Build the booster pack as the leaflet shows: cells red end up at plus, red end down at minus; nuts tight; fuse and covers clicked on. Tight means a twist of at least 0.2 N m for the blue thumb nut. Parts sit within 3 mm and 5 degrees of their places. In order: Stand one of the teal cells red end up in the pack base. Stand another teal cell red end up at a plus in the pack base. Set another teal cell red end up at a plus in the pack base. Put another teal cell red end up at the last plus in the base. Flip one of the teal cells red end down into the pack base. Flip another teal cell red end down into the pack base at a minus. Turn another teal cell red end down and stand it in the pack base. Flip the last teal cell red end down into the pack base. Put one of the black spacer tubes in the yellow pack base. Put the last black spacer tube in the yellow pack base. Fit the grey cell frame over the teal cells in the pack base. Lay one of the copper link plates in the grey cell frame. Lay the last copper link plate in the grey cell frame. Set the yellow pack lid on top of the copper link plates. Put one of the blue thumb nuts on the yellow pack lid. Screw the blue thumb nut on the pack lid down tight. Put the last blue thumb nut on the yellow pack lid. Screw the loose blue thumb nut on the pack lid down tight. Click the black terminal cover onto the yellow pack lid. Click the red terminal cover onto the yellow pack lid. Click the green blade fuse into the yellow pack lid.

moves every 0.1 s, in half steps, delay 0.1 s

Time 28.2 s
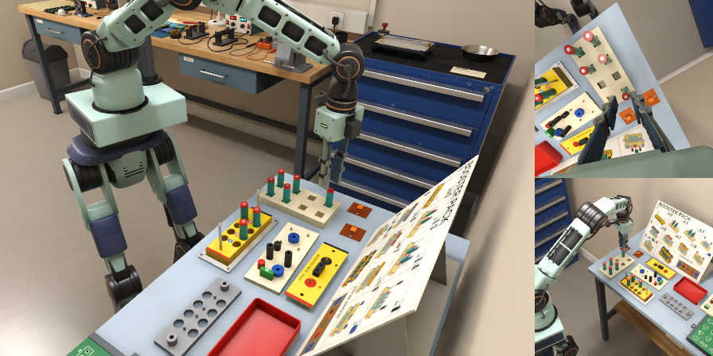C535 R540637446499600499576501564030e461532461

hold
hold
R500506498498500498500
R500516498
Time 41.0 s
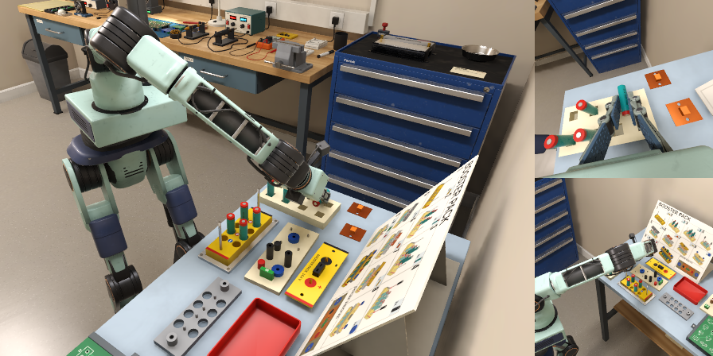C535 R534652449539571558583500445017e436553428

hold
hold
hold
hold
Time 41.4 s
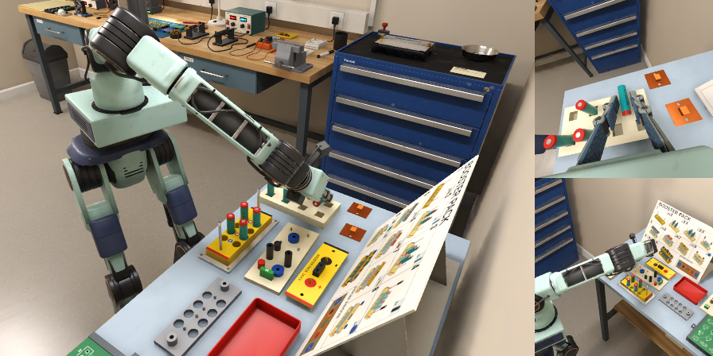C535 R534652448539571558583500445029e436553428

R502500502493500505500
R503498505483500511500
R504496509469500520500
R505494513457500528500
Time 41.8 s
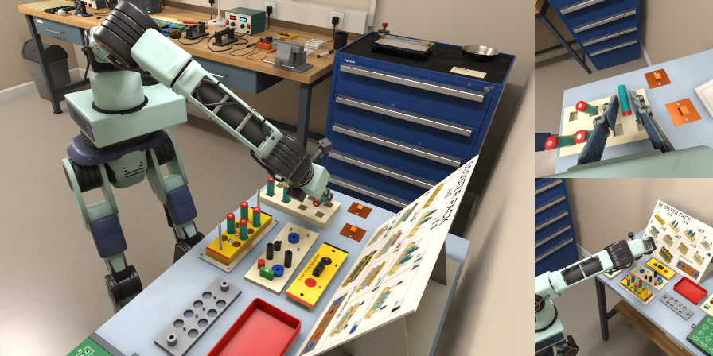C535 R534652449534578552583500445030e442545434

R509492514451500531500
R510492512446500534500
R509494514446500534500
R511494515446500534500
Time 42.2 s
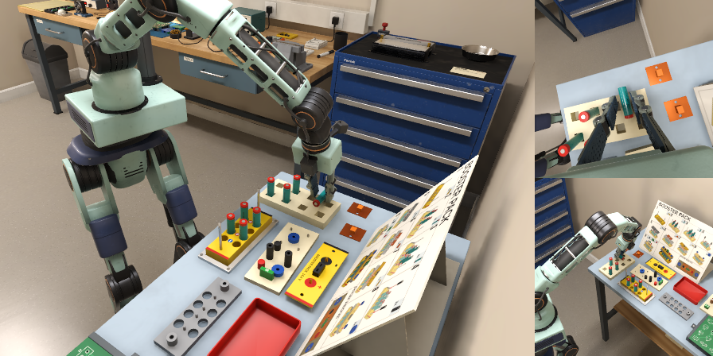C535 R536650452513597520583500445030e459531459

R511496515444500535500e579508624
R513498515444500535500
R511502515444500535500
R511504517444500535500
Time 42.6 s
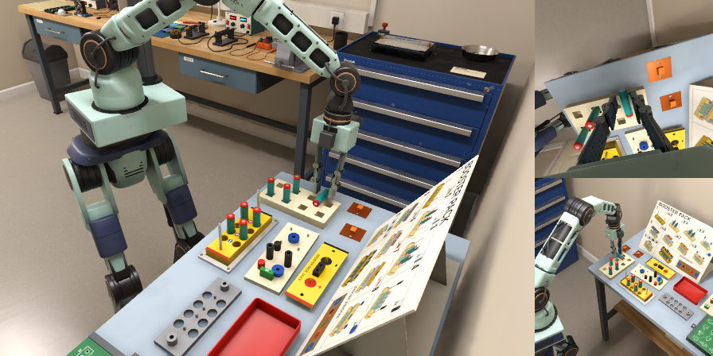C535 R539649455488597480583499445030e475537484

R509506514446500534500
R509510514448500532500
R506512509460500525500
R502516509472500517500
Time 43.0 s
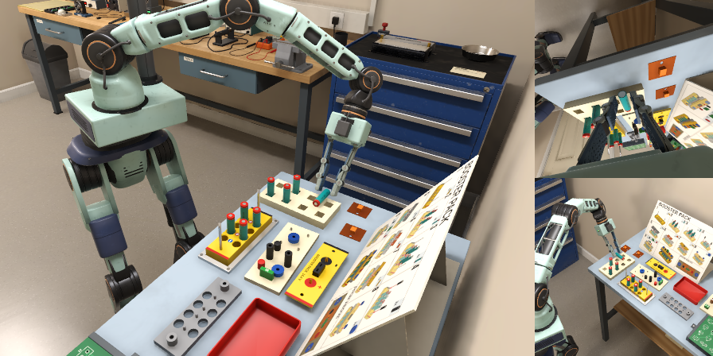C535 R541650458466578447583499445030e487559502

R500518502486500509500
R500522502
hold
hold
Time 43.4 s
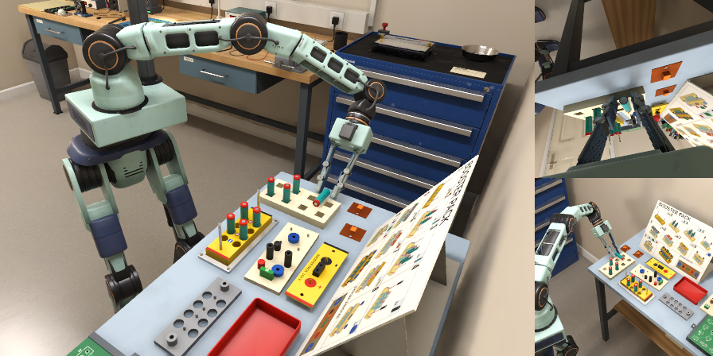C535 R542653459461570440583499445030e488568505

R500500500
hold
R500502500500500500479
hold
hold
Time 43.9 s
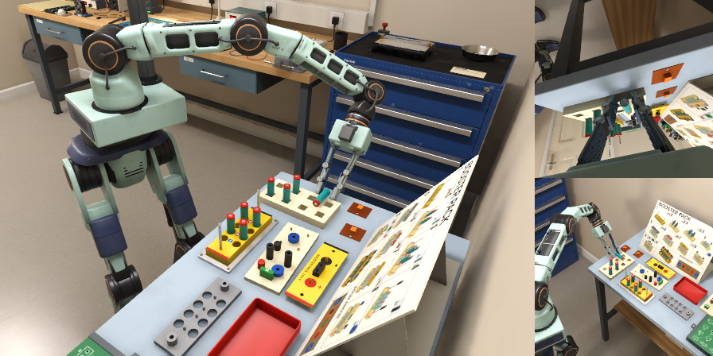C535 R542653459462570440583499445028e488568505

hold
hold
hold
hold
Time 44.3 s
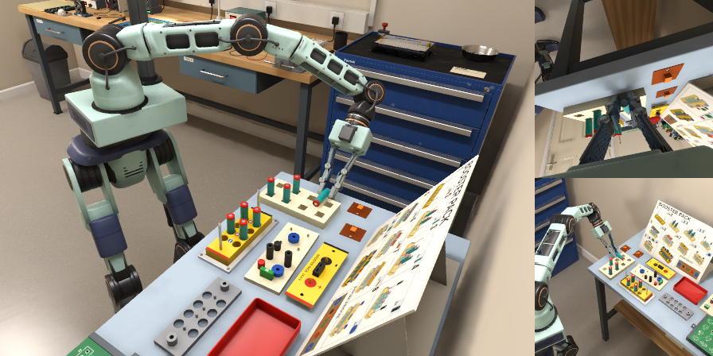C535 R542653459462570440583499445017e488568505

hold
R500482498
R496462497502500498500
R484438487512500492500
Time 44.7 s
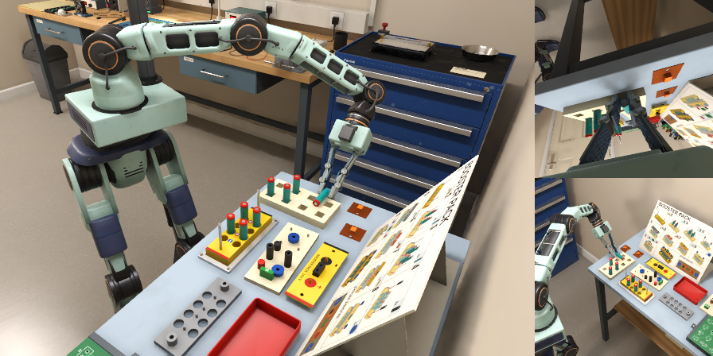C535 R542651458462571440584499445017e488564504

R470424476521500486500
R455420462535502479500
R444424456544502474500
R435430448551500472500
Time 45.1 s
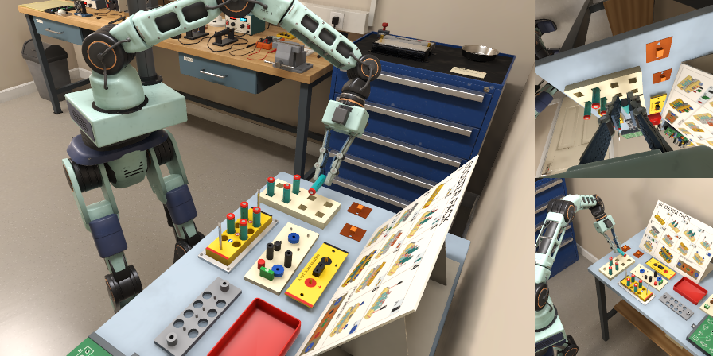C535 R534636452472585455583498445017e474531493

R432438445554500468500e375386395
R428448442556502467500
R427456438556500467500
R429464438556500467500
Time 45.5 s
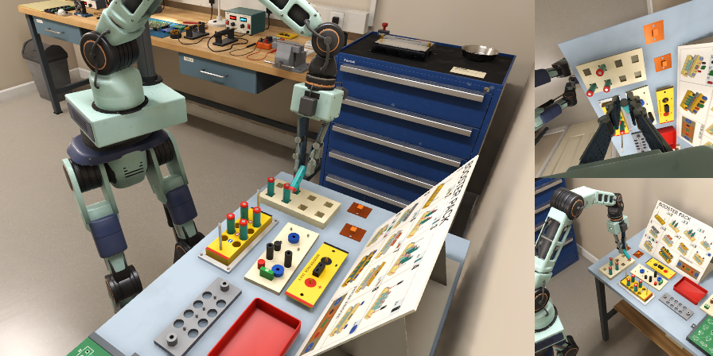C535 R517622439499600497583499445017e446511472

R427472438558500467500
R427486436558500465500
R429500438558498465500
R434520442554498466500
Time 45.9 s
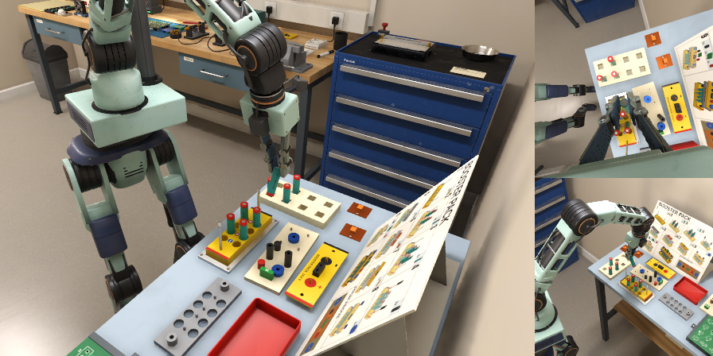C535 R502619428521592532583500445017e425514451

R445540450547500471500
R462562468535500481500e459588410
R477574481518500490500
R491564494507500495500
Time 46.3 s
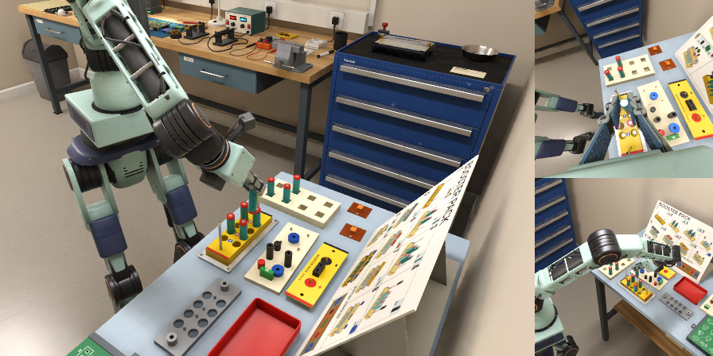C535 R492629419537573558584501446017e416531432

R496546499
R498522500
R500508500
hold
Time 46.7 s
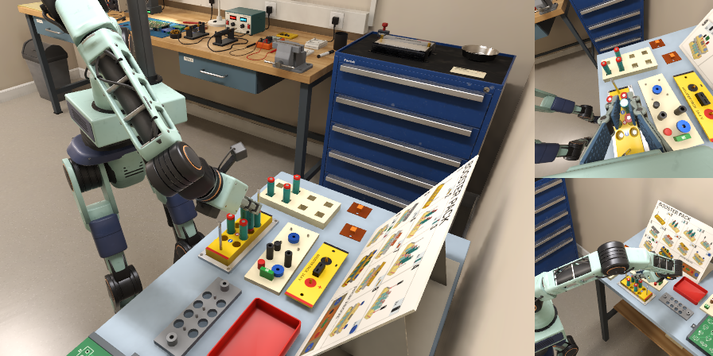C535 R491637418538571559584501445017e417535429

hold
R500502500
R502506502500500498500
R502510502
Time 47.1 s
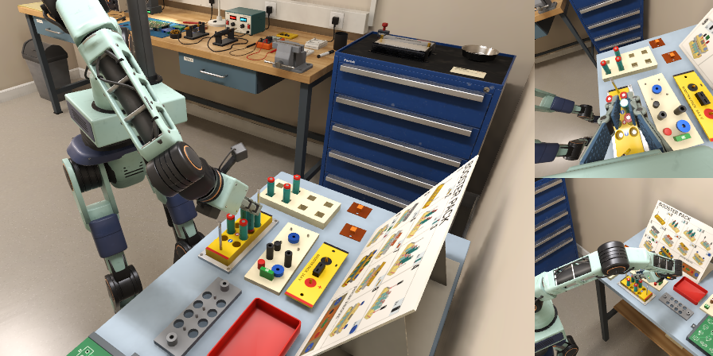C535 R491638418538571559584501445017e417535429

R502512502
R500512500
R500512500
R500512500
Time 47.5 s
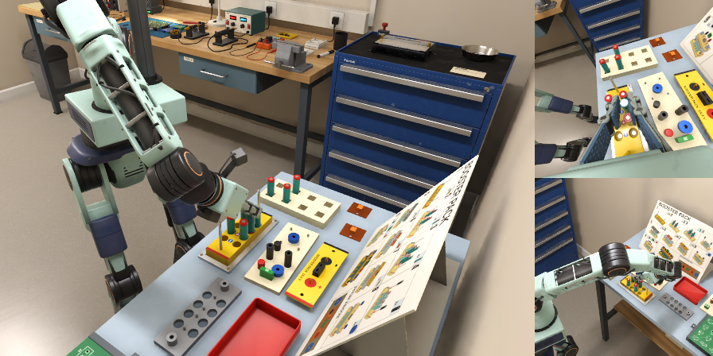C535 R491640418538571559584500445017e417537428

R500510500
R500510500
R500512500
R500510500
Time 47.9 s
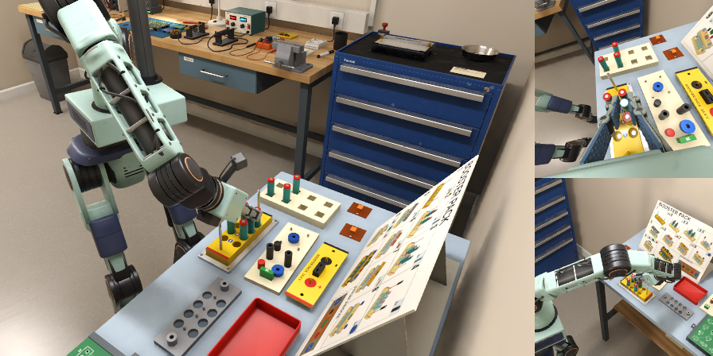C535 R491643419538571559584500445017e417538428

hold
R500504500
hold
hold
R500500500
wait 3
R500500500500500500510
R500500500500500500506
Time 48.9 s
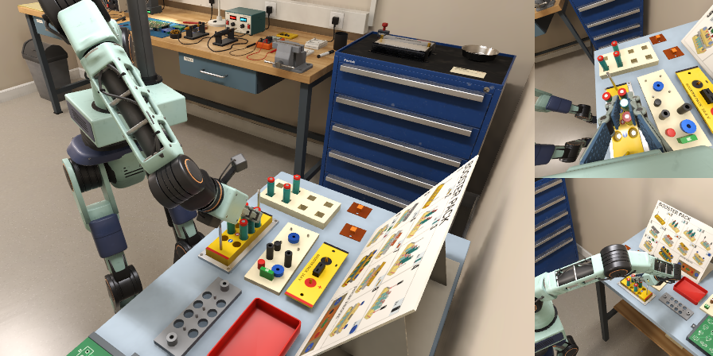C535 R491643419538571559584500445017e417538428

hold
hold
R500498500
R500488500
R500474500
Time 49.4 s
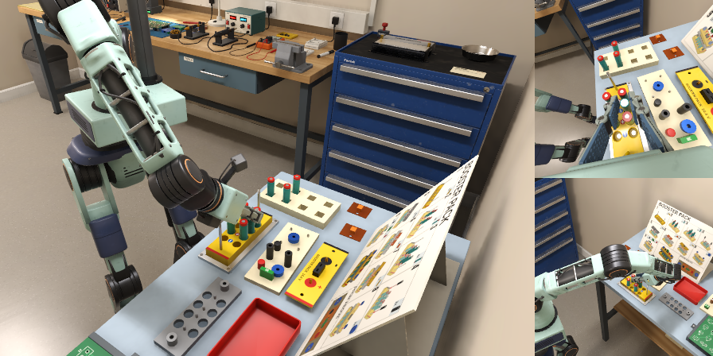C535 R491642419538571559584500445023e417538428

R502462502500496500500
R508458512500492500507
R524456532500484500500
R541458551500474500500
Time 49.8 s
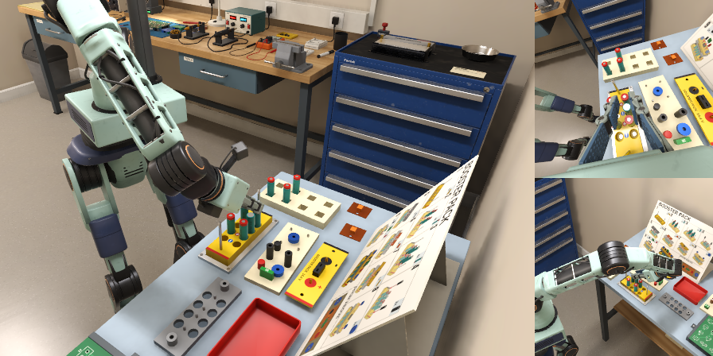C535 R492634420536571560586500449027e419533431

R550468563500468500500
R556478575502462500500
R558496575500462500500
R557512571500464500500
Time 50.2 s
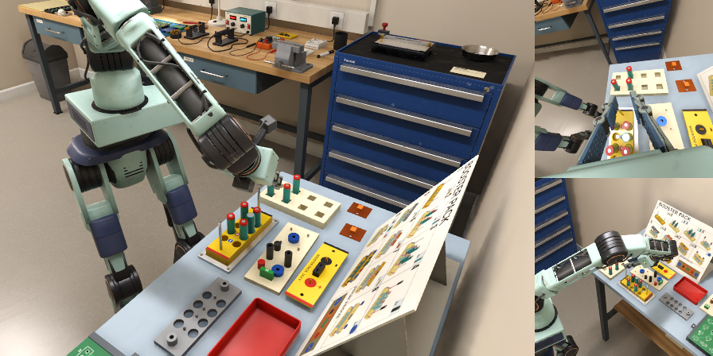C535 R504628435519571568596500472030e432535435

R545532558500472500500
R531548539500480500500
R516546522
R505534507500496500500
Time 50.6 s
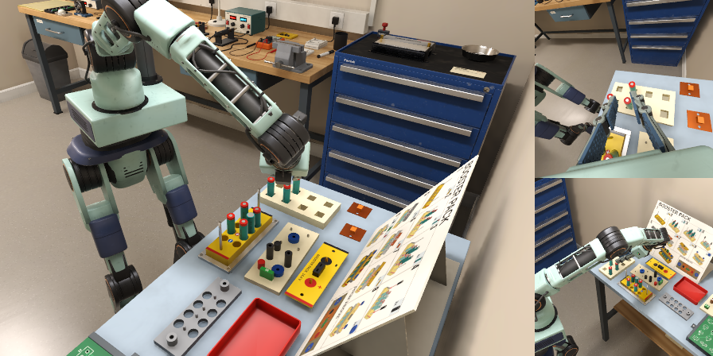C535 R513637446505571570600501492030e443544436

R500516500
hold
R500500500
hold
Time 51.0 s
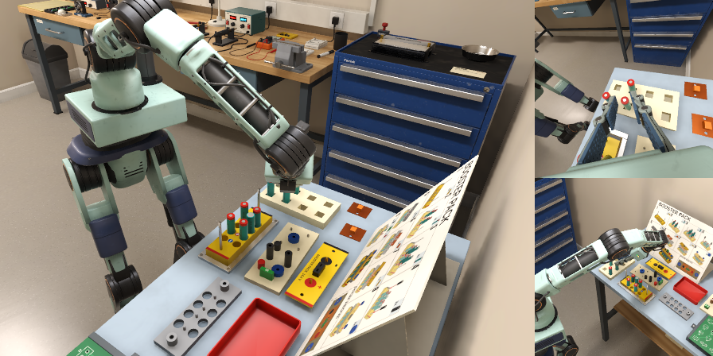C535 R513639446504571570600501493030e444545436

R500502500
R500510502500502498500
R499522504500504498500
R498534502
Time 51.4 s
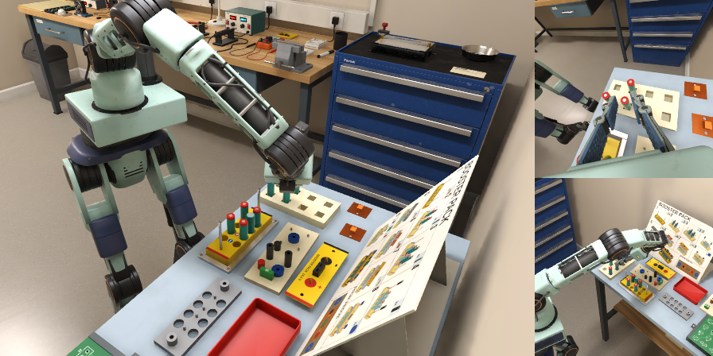C535 R513640446506571570600500492030e444546435

R500544500
R500542500e504530489
R500532500
R500516500
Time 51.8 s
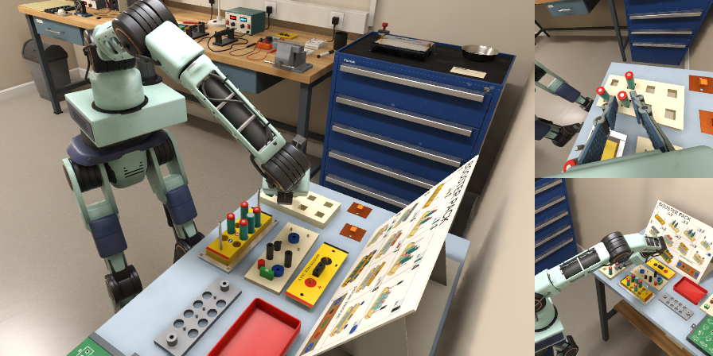C535 R513649447506571570600500491030e444551433

R500504500
hold
R500500500500500500479
hold
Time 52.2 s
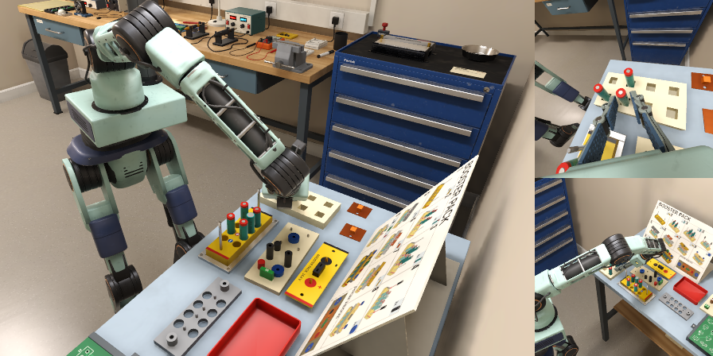C535 R513650447506571570600500491030e445551433

R500500500
hold
hold
hold
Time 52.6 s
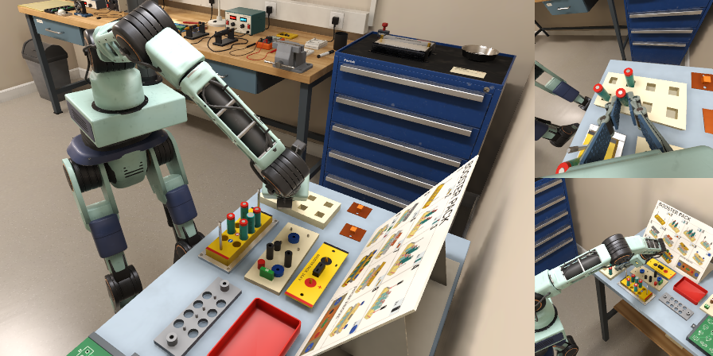C535 R513650447506571570600500491017e445551433

hold
hold
R500484500
R500468500498500500500
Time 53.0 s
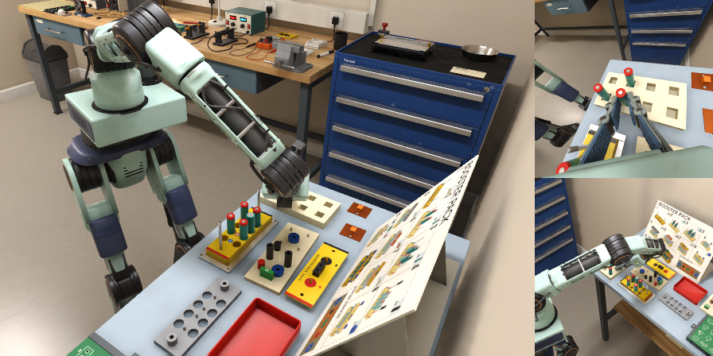C535 R513650447506571570600500491017e444551433

R500464498494502501500
R504472499485504503500
R511478496468510506500
R515484495452514506500
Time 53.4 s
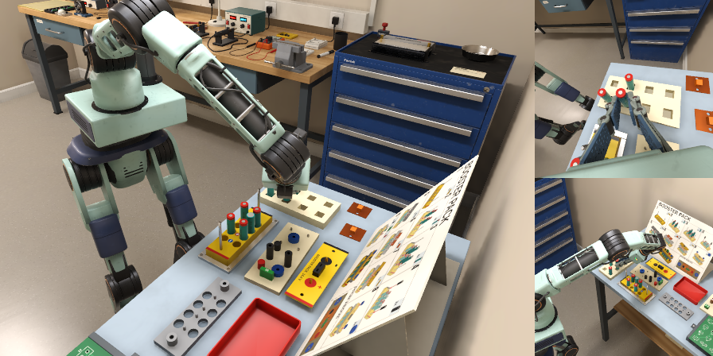C535 R514643446507577564599500488017e443539439

R517490495441518510500
R520496494438520514500
R522500494438520516500
R522504494438518516500
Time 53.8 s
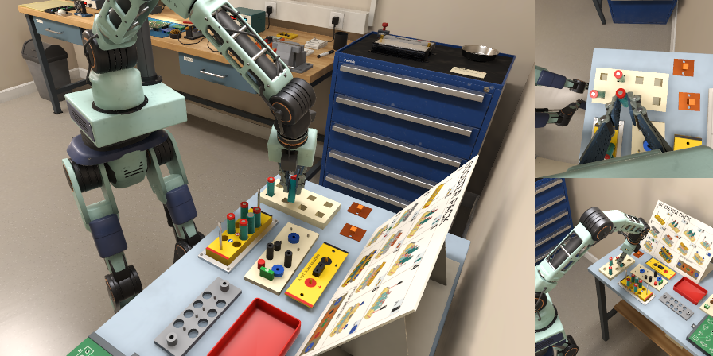C535 R518641445506597525597501474017e450521460

R524508495437520520500
R526510495438520522500
R528514493439520526500
R526518491439520528500
